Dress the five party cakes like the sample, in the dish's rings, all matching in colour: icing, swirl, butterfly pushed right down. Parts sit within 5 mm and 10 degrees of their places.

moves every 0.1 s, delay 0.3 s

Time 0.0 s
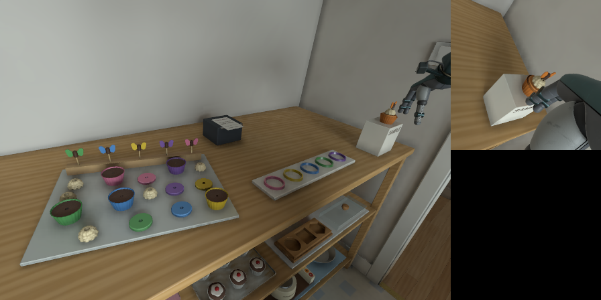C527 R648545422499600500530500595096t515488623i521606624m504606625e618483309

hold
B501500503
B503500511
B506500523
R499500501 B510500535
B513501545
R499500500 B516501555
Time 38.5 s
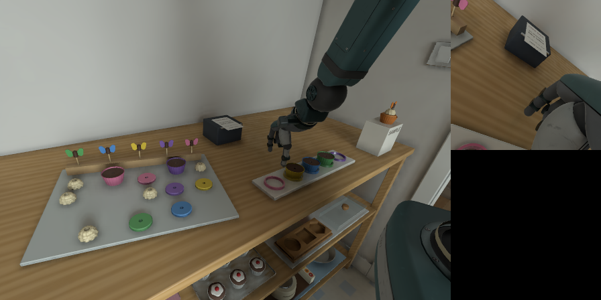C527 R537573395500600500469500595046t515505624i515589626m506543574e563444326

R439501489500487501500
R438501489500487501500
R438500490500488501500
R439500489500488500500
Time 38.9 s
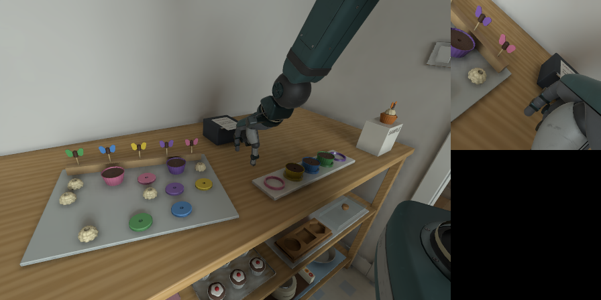C527 R513573392500600500450500587046t515505624i515589626m506543574e554446327

R439500489500488500500
R439500489500489501500
R440501489500490501500
R440501489500491501500
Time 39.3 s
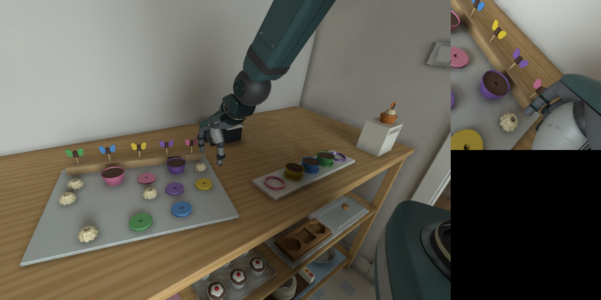C527 R489573388501600500436500577046t515505624i515589626m506543574e544450327

R440501489500491501500
R440500489500491501500
R441501490500492500500
R442502490500492500500
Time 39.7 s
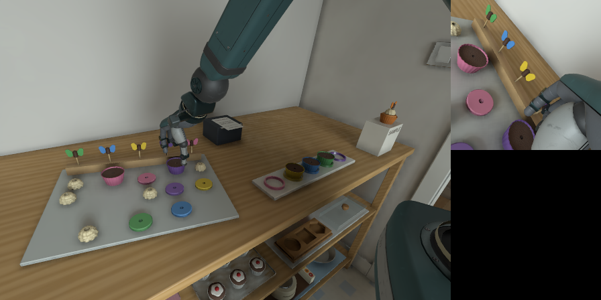C527 R465573385500600500426500567046t515505624i515589626m506543574e534456327

R447503490500493501500
R454505491500495501500
R466507494500496501500
R477508496
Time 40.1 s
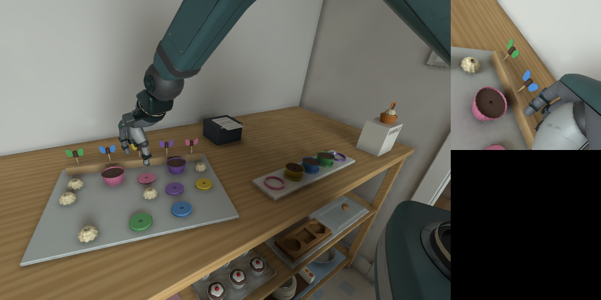C527 R441573381501600500418501558046t515505624i515589626m506543574e522465327

R489506498
R496503498
R499500499
hold
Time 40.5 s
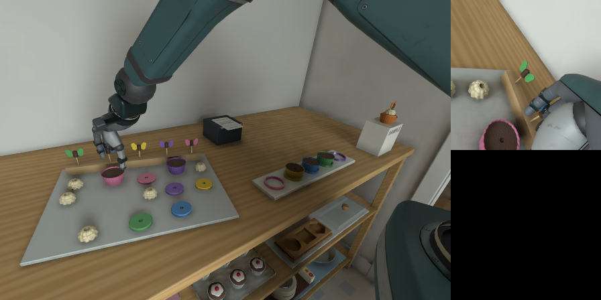C527 R431576379501600500416501555046t515505624i515589626m506543574e517472328

R500501500
R500506500
R500512500
R500517500
R500519500
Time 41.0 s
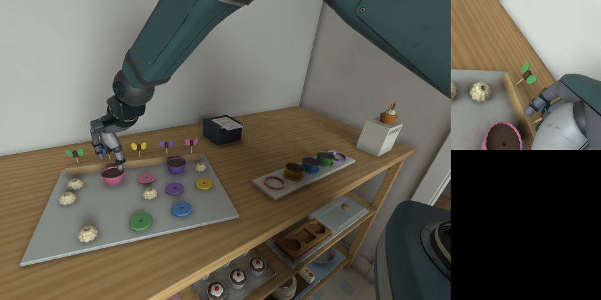C527 R431577379500600500416500555046t515505624i515589626m506543574e516472328

R501516500
R501511500
R500505500
R500502500
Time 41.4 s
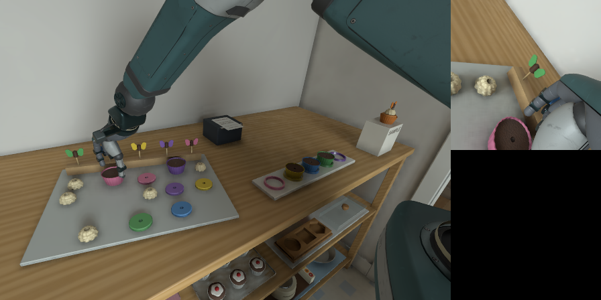C527 R431584379500600500416500555046t515505624i515589626m506543574e514476329

hold
hold
Rt500504500i500496500
hold
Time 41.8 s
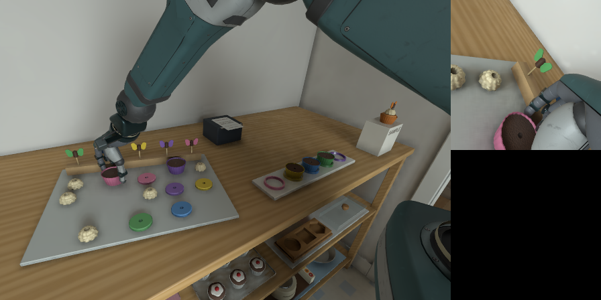C527 R431586379500600500416500555046t515505624i515589626m506543574e514477330

Rt500504500
Rt500504500i500496500
Ri500496500
Rt500504500i500496500
Rt500503500i500496500
Rt500503500i500495500
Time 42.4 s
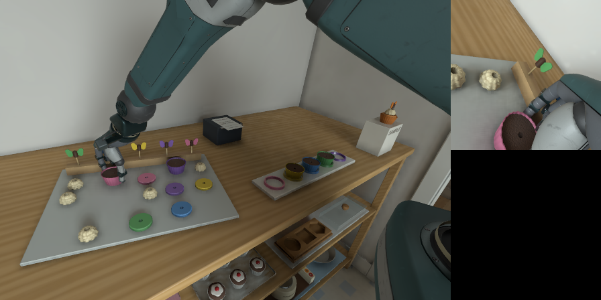C527 R431586379500600500416500555038t515510625i515583626m506543574e514477330

Rt500503500i500495500
Rt500504500i500495500
Rt500502500i500497500
Rt500506499i500494499m500500498
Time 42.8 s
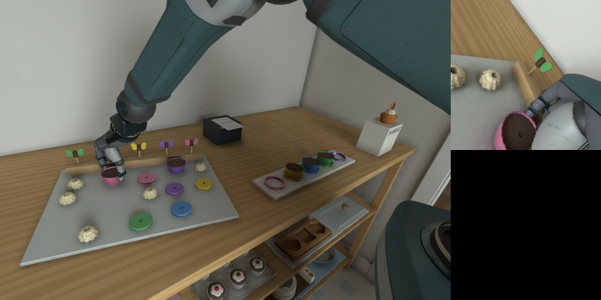C527 R431586379500600500416500555033t515513624i515578626m506543574e514477330

R500496500m500500497
R501490500t501508499i501492499m500500497
R507484501m500500497
R516480501501501500500m500500497
R528480502500503500500i500494499m500500497
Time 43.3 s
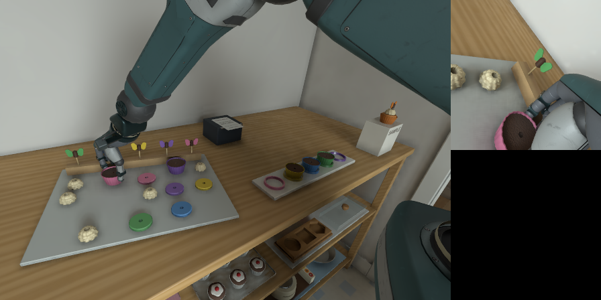C527 R431585379500600500416500555030t515515624i515575625m506543572e514476329

R541483503500505500500
R550488504500506500500m500500497
R555493504500506500500
R557497504500507499500
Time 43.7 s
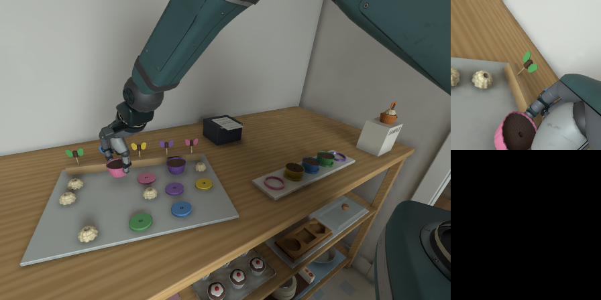C527 R439577380500600500418500557028t515516624i516574625m506543568e522466328

R557499505499508499500m500501498
R558500505499508499500
R558501505500509499500
R559501505500509499500t500507499i501494499
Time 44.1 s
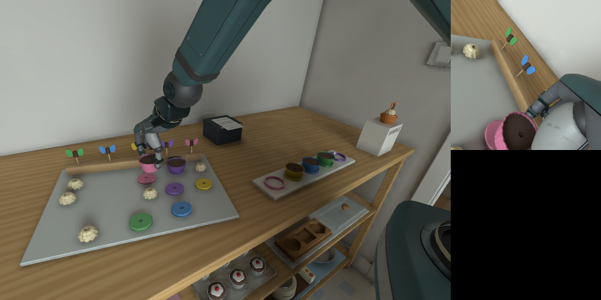C527 R462575381499600501424499565027t515516624i515574625m506544566e533456326

R559500506500510499500
R559500506500510499500
R558500506500511499500
R559500506500512499500
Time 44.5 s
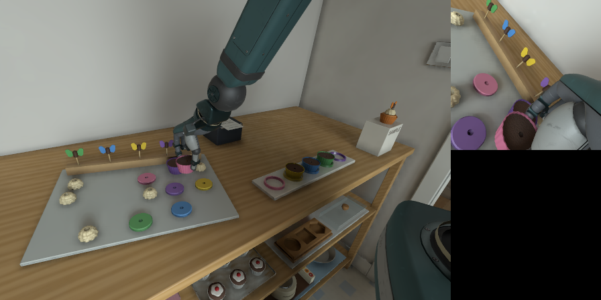C527 R486575382499600500433499574027t515517624i515573625m506545564e544450325

R559500506500513499500
R560501506500513499500
R560502506500514499500
R557504506500514499500
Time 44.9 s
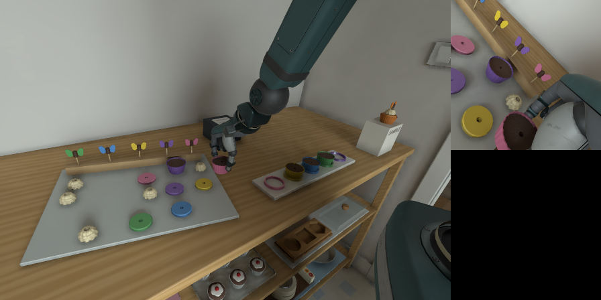C527 R509575384499600500446499584027t515517624i516573625m506545564e554445324

R551506506500513499500
R541509505500510499500
R529512503500507499500
R517510503500504499500
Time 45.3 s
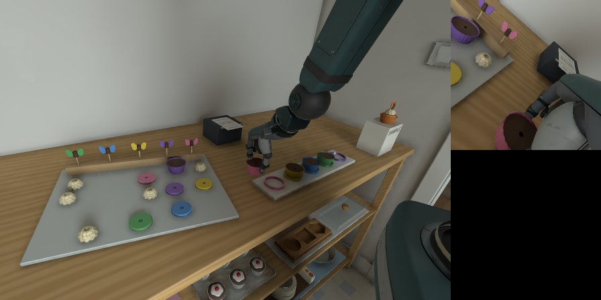C527 R532576385499600500463500593026t515518624i516573625m506545564e562444325

R509505502
hold
hold
hold
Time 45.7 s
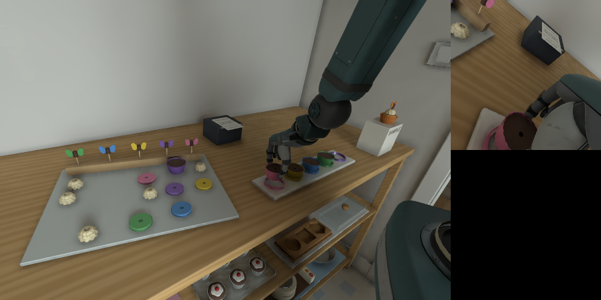C527 R542580386500600500471500596026t515518624i516573625m506545564e563445328

R500506500
R500512499
R499514499
R499511499
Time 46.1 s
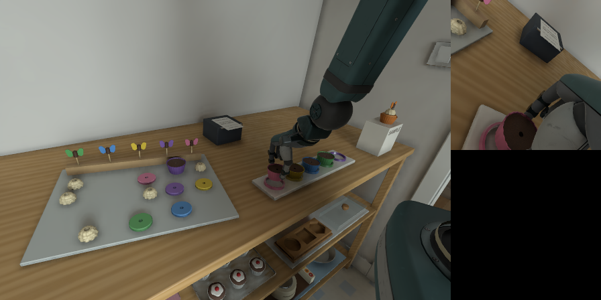C527 R542580386500600500471500596026t515518624i516573625m506545564e563446329

R500506499
hold
hold
R500500500
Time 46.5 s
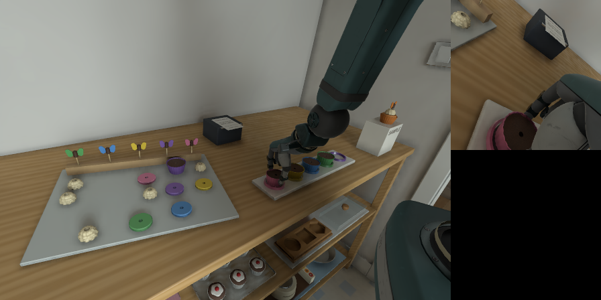C527 R542585386500600500471500596026t515518624i516573625m506545564e562448334

Rt501504500i500496500
Rt500501500i500499500
Rt500499500i500501500
Rt500497500i500503500
Rt500495500i500505500
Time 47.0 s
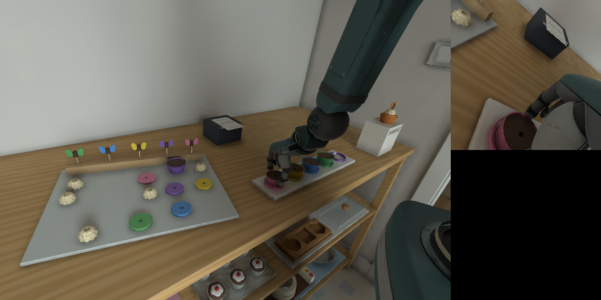C527 R542585386500600500471500596027t515517624i516574625m506545564e562449334

Rt500487500i500514500m500499504
Rt500490500i500512500m500499507
Rt500494500m500499507
Ri500502500m500500506
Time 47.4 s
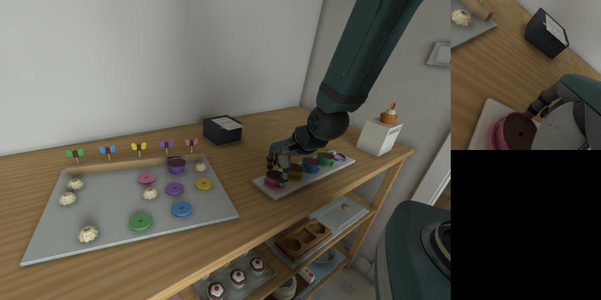C527 R542585386500600500471500596036t515511624i515581625m506544565e562449334

hold
R500499500
R500491500
R498483500500499500500
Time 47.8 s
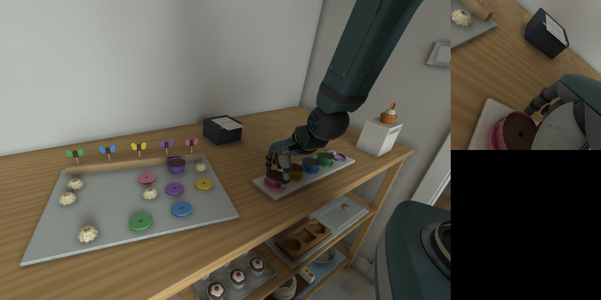C527 R542585386500600500471500596046t515505624i515589625m506543573e562449334

R488477501501496499500
R476476503501492499500
R462481506501487498500
R452487507501484497500
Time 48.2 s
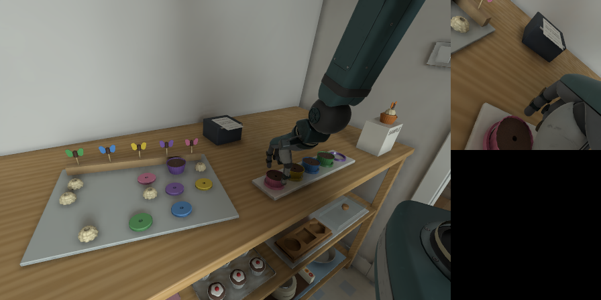C527 R540579386500600501469500595046t515505624i515588625m506543574e563445328

R446493507501483497500
R444497506502484497500
R443499505502484497500
R443500506502485498500
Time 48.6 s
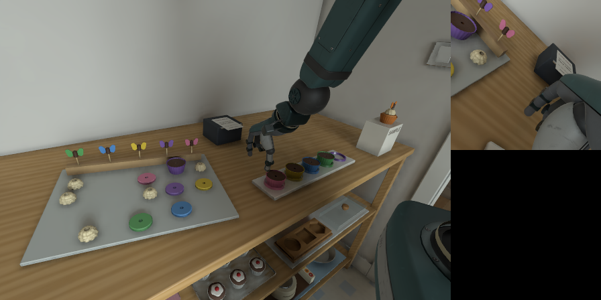C527 R523573389505600503450500586046t515505624i515588625m506543574e558444324

R443500506502486498500
R443501505503486498500
R444501505503486498500
R446502505503487498500
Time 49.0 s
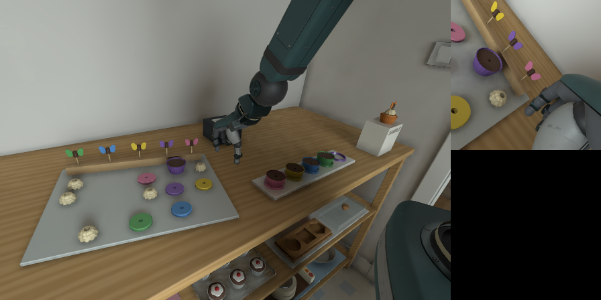C527 R501573392508599507432500573046t515505624i515588625m506543574e549449328

R451504504503489499500
R458506503503491499500
R469507502502494500500
R479508501501496500500
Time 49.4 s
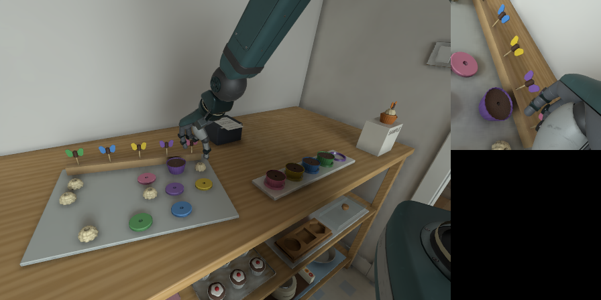C527 R479573395510599512420500560046t515505624i515588625m506543574e539455331

R489506500
hold
hold
hold
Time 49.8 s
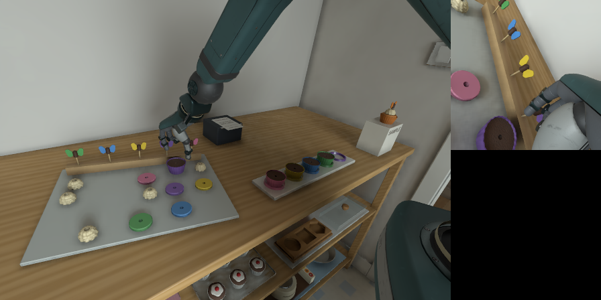C527 R470576396510598514416500554046t515505624i515588625m506543574e533460333

R500506500
R500513500
R500518500
R500518500
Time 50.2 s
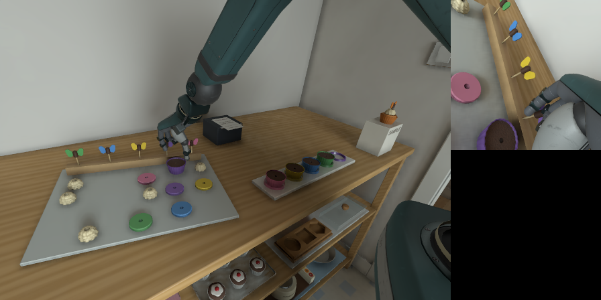C527 R469577396509599514416500554046t515505624i515588625m506543574e533460333

R500515500
R500510500
R500506500
hold
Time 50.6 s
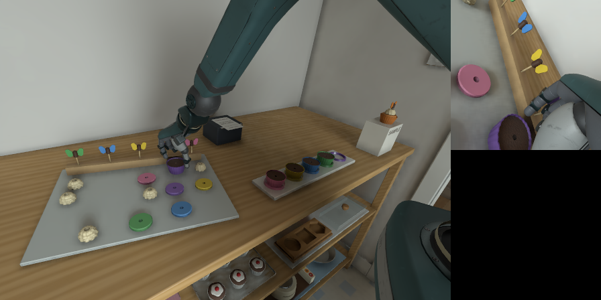C527 R469584396509599514416500554046t515505624i515588625m506543574e530464336

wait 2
Rt500506500i500495500
hold
Rt500506500i500495500
Rt500505500i500495500
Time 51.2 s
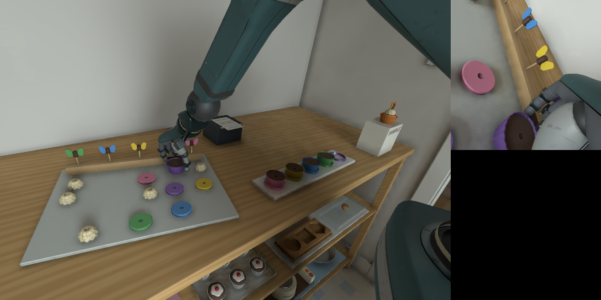C527 R469586396509599514416500554046t515505624i515588625m506543574e530465336

Ri500495500
Rt500504500i500495500
Ri500495500
Rt500504500i500495500
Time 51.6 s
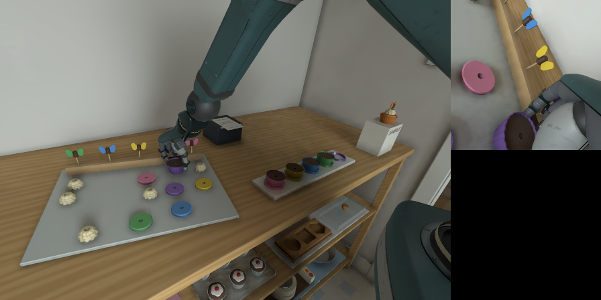C527 R469586396509599514416500554035t515513624i516581625m506543574e530465336

Rt500502500i500497500
Rt500506500i500495500m500500497
R500496500
R500490500t500508499i500493499m500500497
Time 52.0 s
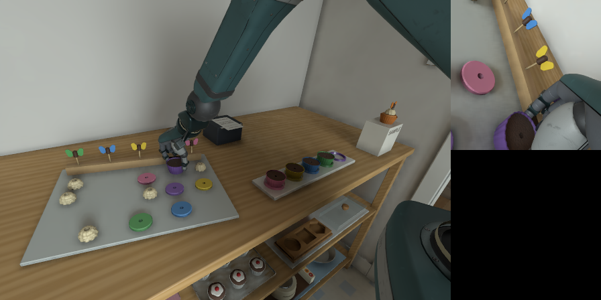C527 R469586396509599514416500554031t515514624i515577625m506543574e530465336

R502481500i501493499m500500497
R506474501500501500500t501507499i501493499m500500497
R518473505500503500500m500500497
R535481510500506500500m500500497
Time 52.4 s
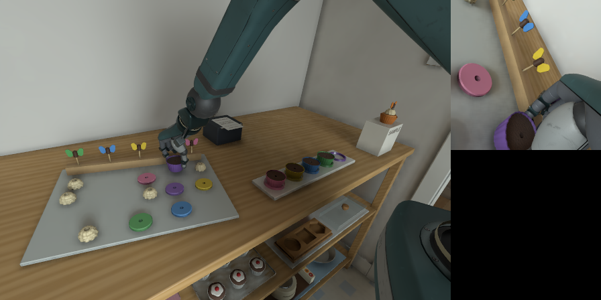C527 R470582396509598515416500554029t515516624i515576625m506544570e531463335

R548490513500509500500
R555496515500510500500m500501498
R557499516500511499500
R558500517500511499500
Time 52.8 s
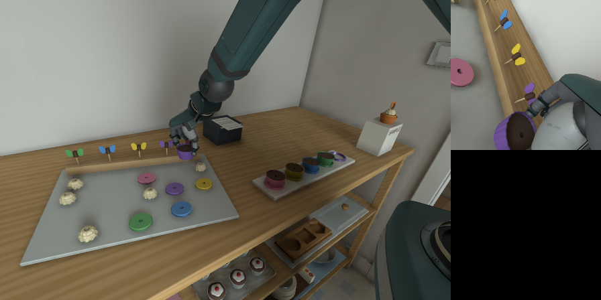C527 R482574399510599514421499561028t515517624i516575625m506544566e540456332

R558500517500512499500
R559500517500512499500
R559500517500512500500
R559500517500513500500t500507499i500494499m500500499
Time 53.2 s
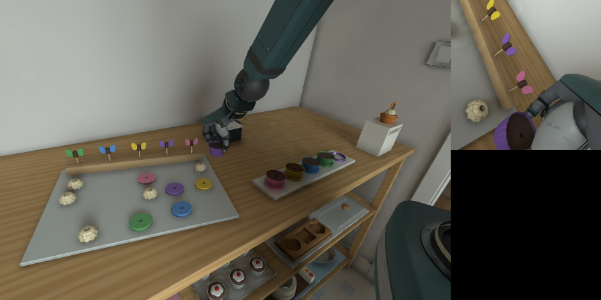C527 R505573405512599512431499573028t516517624i516575625m506545565e549452333

R559500517500513500500
R559500517500513499500
R560500517500513499500
R560500517500513499500
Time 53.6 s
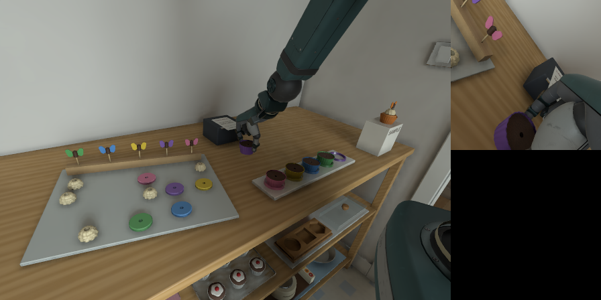C527 R529573412514599510446499584027t515518624i515575625m506545565e558450335

R560500517500513499500
R560500516500513499500
R560500516500513499500
R559500516500512499500
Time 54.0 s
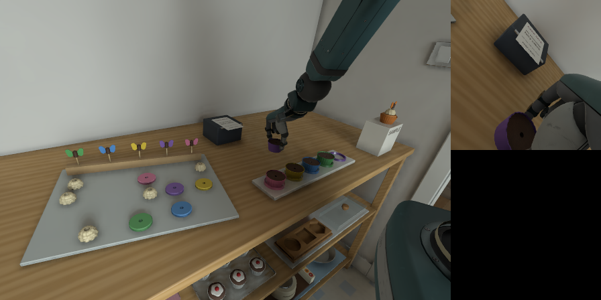C527 R552573418516599507462500593027t515518624i515574625m506545564e567450337

R560499517500512499500
R560500516500512499500
R560500515500512500500
R559500516501511500500
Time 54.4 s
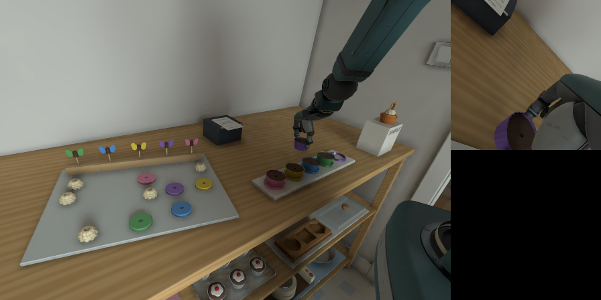C527 R576573424517599503479500598026t515518624i515574625m506545564e576452340

R556502515501510499500
R551506513500509499500
R538511509500507500500
R520516504t499505500
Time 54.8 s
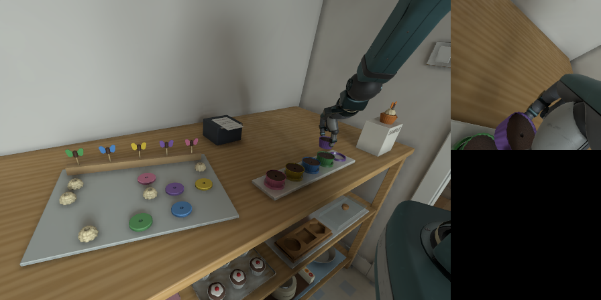C527 R599574431517599501495500600026t515518624i515574625m506545564e585455344

R507515501
R502508500
hold
Rt501507499i501494499
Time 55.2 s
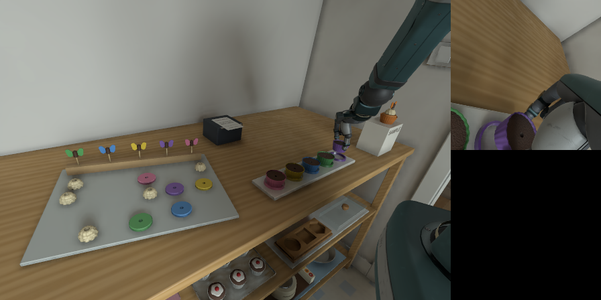C527 R609579433517599499502500600027t515518624i515574625m506545564e590460348

hold
R499503499
R499509499
R498513499
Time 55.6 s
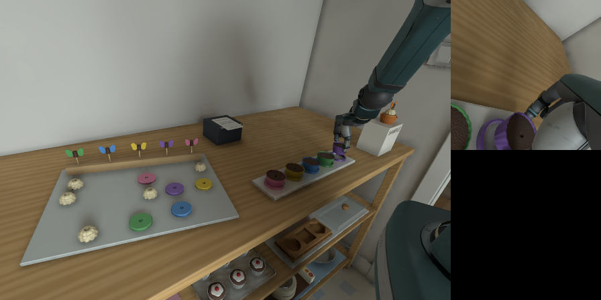C527 R609580433517599500502500600026t515518624i516574625m506545564e590460349

R499512500
R500509500
R500504500
hold
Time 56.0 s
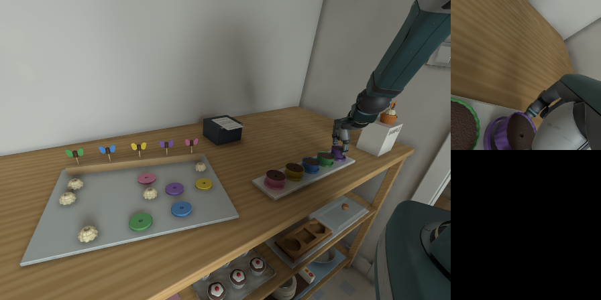C527 R609584433517599500502500600026t515519624i516574625m506545564e590463351

hold
Rt500503500i500497500
Rt501500500i500499500
Rt500498500i500502500
Rt500496500i500504500
Rt500492500i500509500m500499502
Rt500492500i500508500m500499505
Rt500495500m500500506
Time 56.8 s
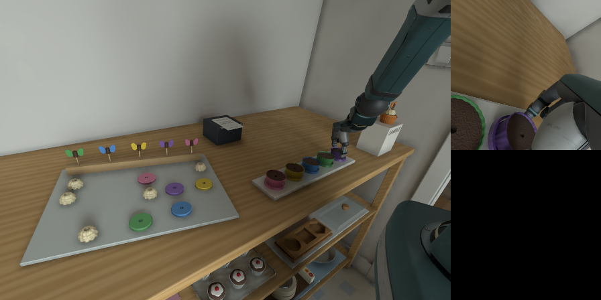C527 R609585433517599500502500600029t515517624i516576625m506545564e590463351

Rm500500506
Rm500500505
hold
R500496500
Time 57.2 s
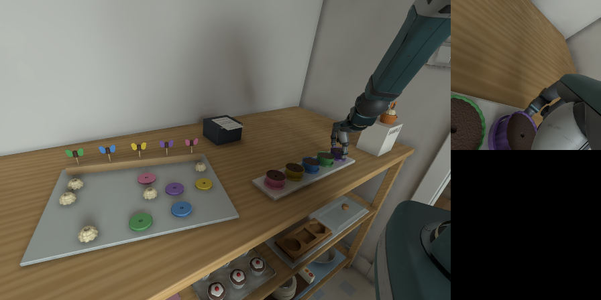C527 R609585433517599500502500600039t515510624i516584625m506544570e590463351

R500489500m500500501
R500482500
R500477500
R500476500
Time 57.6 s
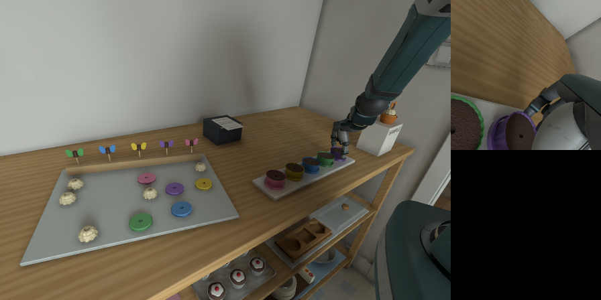C527 R609583433517599500502500600040t515509624i516584625m506544574e590462350

R500480500
R500487500
R500494500
hold
